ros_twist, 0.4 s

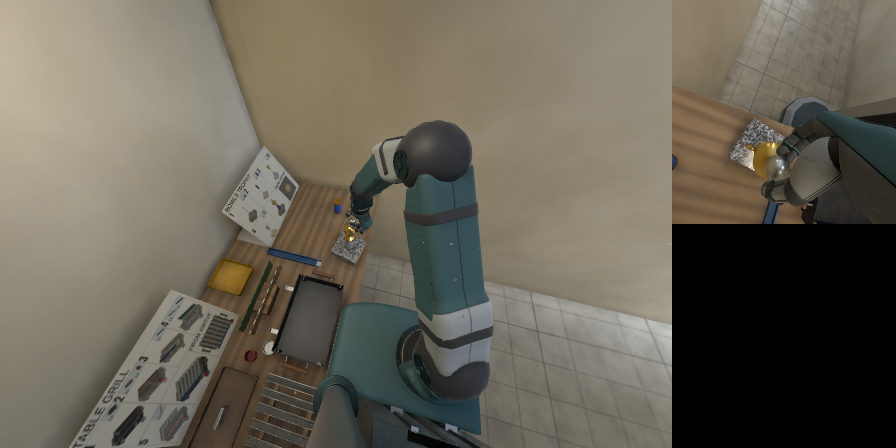R 480 250 279, 24 55 -80, -32 -73 -60, 38, tips 15 21 125, 21 73 125, 4 73 125. Camera 6 191 1026, 51 13 -85, 26 -97 0

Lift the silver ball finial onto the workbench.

twist: {linear: {x: -0.001, y: -0.001, z: 0.000}, angular: {x: 0.00, y: -0.01, z: -0.04}}
gripper: {position: 0.032}
thumb: {thumb_x: -0.001, thumb_y: 0.016, thumb_z: 0.000}
index: {index_x: 0.000, index_y: -0.012, index_z: 0.000}
middle: {middle_x: 0.000, middle_y: -0.013, middle_z: 0.000}
